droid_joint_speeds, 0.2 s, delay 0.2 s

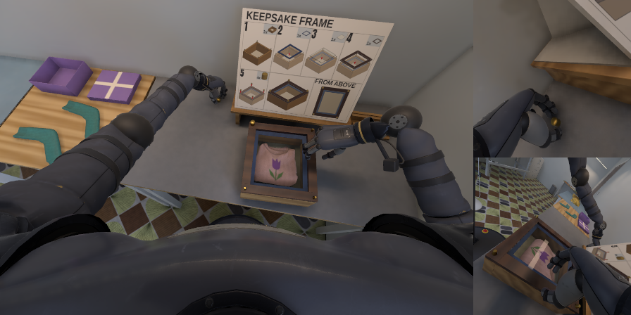R joints -6 45 0 117 82 -84 -60, 361 -257 919, 1 5 -100, 13 99 5, 37, tips 15 21 124, 24 73 125, 7 72 125, -10 40 66, -21 39 60. L joints 53 6 -50 31 62 -39 -32, 700 80 799, 2 -2 -100, -78 63 -3, 27, tips 15 -26 125, 24 -68 126, 6 -67 125, -10 -40 66, -21 -39 59. Torso joints 779. Base. Head 0 66. Camera 110 0 1467, 41 0 -91, 0 -100 0

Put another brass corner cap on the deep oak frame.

[0.00, 0.00, 0.00, 0.00, 0.00, 0.00, 0.00, 0.62, 0.000, 0.000, 0.000, 0.000, 0.000, 0.000, 0.000, 0.000, 0.000, 0.000, 0.000, 0.000, 0.000, 0.000, 0.000, 0.00, 0.00, 0.00, 0.00, 0.00, 0.00, -0.01, 0.75, 0.000, -0.015, 0.000, 0.000, 0.015, 0.000, 0.000, 0.012, 0.000, 0.000, 0.000, 0.000, 0.000, 0.000, 0.000, 0.000, 0.000, 0.000, 0.00, 0.00, 0.00]
